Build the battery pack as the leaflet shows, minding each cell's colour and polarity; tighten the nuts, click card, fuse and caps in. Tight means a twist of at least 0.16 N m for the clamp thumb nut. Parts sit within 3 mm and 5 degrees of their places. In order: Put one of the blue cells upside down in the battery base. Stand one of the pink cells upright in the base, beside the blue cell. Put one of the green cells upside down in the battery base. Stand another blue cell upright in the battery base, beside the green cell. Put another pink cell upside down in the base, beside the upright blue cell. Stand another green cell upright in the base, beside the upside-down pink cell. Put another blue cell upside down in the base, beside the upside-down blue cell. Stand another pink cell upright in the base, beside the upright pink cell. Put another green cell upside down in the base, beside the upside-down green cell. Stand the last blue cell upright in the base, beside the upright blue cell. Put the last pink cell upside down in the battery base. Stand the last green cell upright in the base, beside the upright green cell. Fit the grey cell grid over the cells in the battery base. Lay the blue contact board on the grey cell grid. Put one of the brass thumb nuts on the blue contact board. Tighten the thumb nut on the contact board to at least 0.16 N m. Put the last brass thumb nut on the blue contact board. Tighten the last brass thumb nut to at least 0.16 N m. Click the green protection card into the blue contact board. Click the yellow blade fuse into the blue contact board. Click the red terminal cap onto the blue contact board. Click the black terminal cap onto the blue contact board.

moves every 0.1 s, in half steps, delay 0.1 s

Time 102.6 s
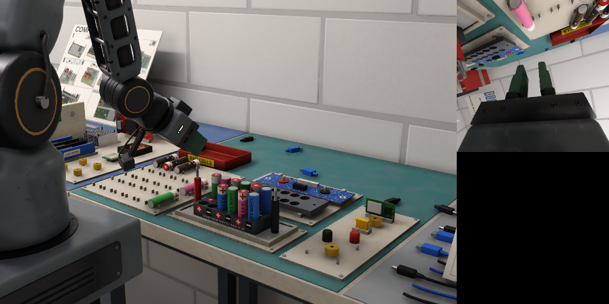C517 R483580519553561558430492571022e446470457

R493572505493488493500
R498544500
hold
hold
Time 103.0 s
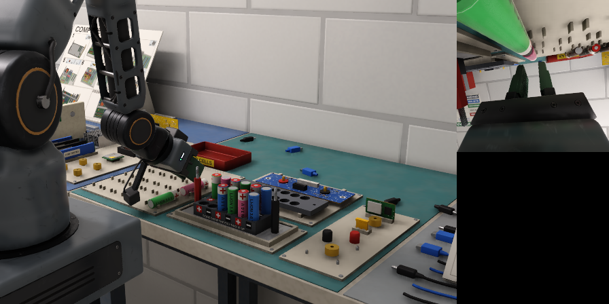C517 R482593520551562560423501564022e449481469

hold
R500512500500498500500
R500526500
R500528500
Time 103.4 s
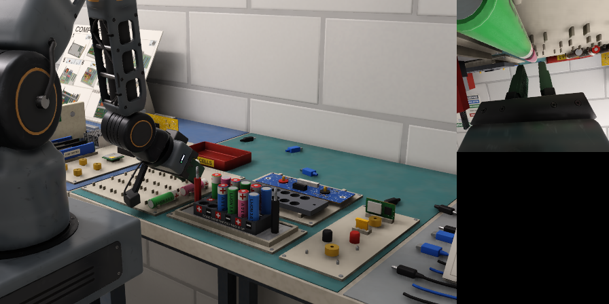C517 R482594520551561561423501564022e450481469

R500518500
R500510500
R500504500500500500478
hold
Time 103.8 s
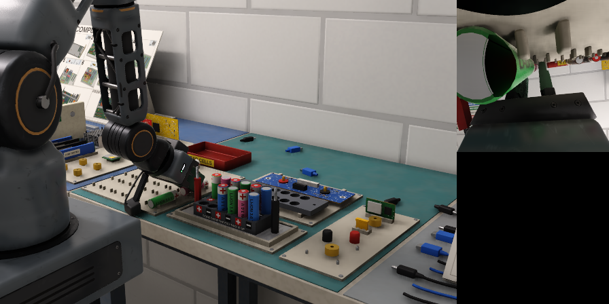C517 R482598520551561561423500564022e451485472

hold
R502500500
hold
hold
hold
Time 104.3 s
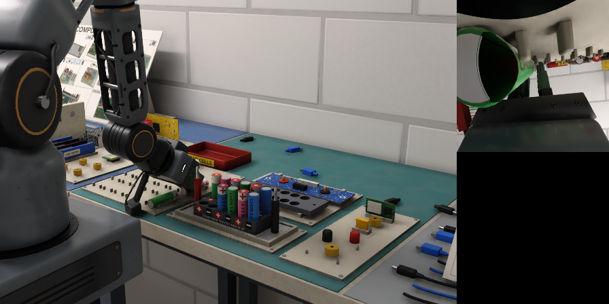C517 R482598520551561561423500564016e451485473

hold
hold
R500466498500500502500
R502428498503504505500
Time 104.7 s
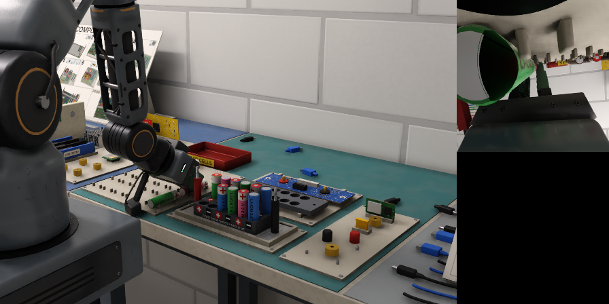C517 R482598520551561561423500564015e451485472

R511404496513520510500
R520402491523538520500
R526424488532552527500
R529454482538562530500
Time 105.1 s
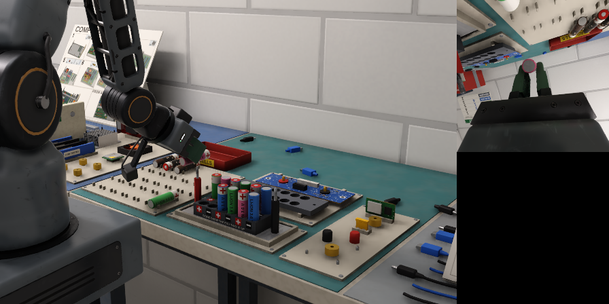C517 R484579519554560559434487574014e447471459

R527472482541564533500
R525476480544564531500
R524478475544564529500
R522480475544562529500
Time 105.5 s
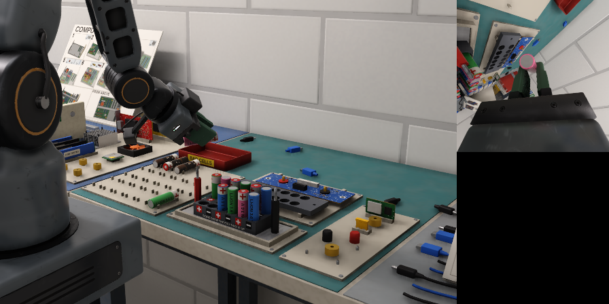C517 R490571515565558549481451585016e445468453

R520482475546562528500
R519482473547564526500
R515484472547562526500
R513486470549562524500
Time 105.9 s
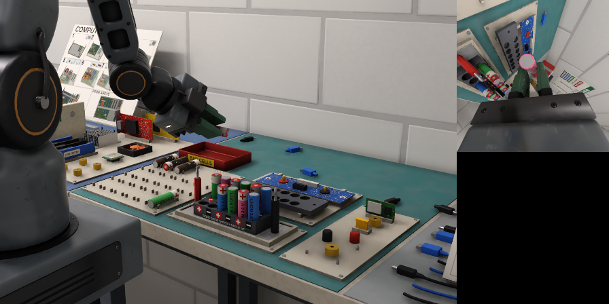C517 R495567509573558536530425559016e444466450

R509488469549564522500
R507488471549564522500
R505488470549562522500
R503490468548562520500
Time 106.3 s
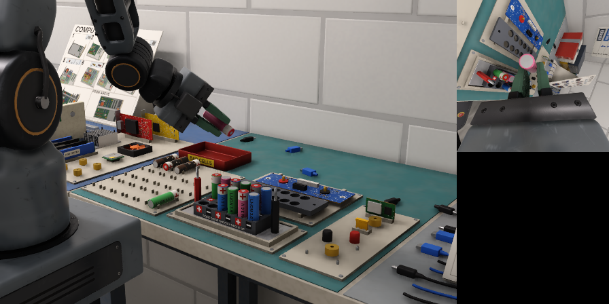C517 R497564502576561523561421506016e443464447

R499492469548564518500
R496492471548566516500
R493494470548566516500
R491494470548566516500
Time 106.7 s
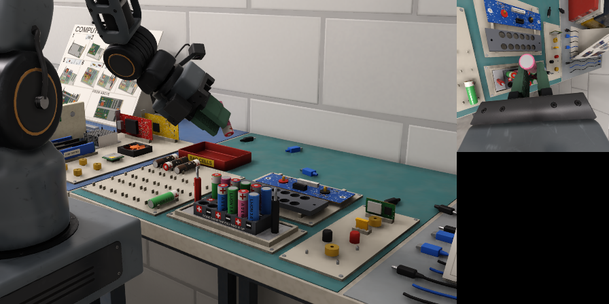C517 R497562495575565509560439448016e442462443

R488496472546566513500
R486496473547566511500
R484498475545568511500
R481506477543566511500
